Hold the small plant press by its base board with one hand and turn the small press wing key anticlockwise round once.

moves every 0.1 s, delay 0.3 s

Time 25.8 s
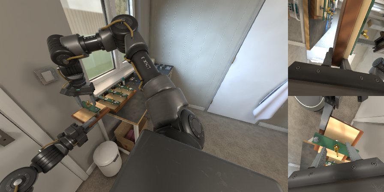C536 R424591353501600499401501487058e484508359 L435606341548501588502400500020e411618218

R501499499500551500500
R501498498500552500500
R501498498500551500500e500500500
R501499499500551500500
R501499499501551500500
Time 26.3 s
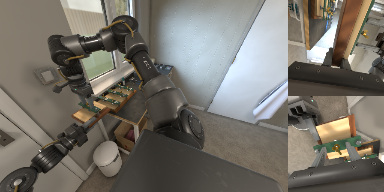C536 R424591353500600500418500557058e484509360 L435606340548501588502400500020e411618218

R501499499501551500500e500498499
R500499498500550500500
R500499498500546500500e500497498
R501499499500538500500
R501500499502527505500
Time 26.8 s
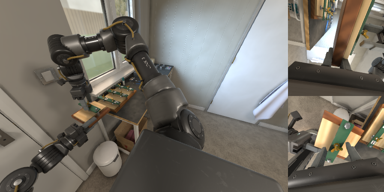C536 R424591353500600500492500600058e484509360 L435606340548501588502400500020e411618218

R500503499506513513500
R500506500511504520500
R500506500513500525500
R500505499514500527500
R499505499514500528500
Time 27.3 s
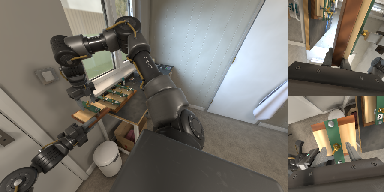C536 R424592353493600503547500589058e488509362 L435606340548501588501400500020e411618218

R499504499513500526500
R499503499512499523500e507515510
R500501499510499518500
R500501499507500514500
R500500499504500509500
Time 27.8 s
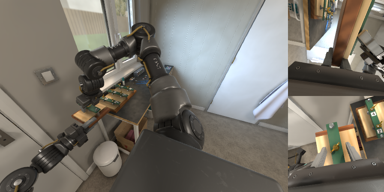C536 R423595353452584525547500588058e500514370 L435606340548501588502400500020e411618218

hold
R501499498501500501500
hold
hold
R501498499500500500460
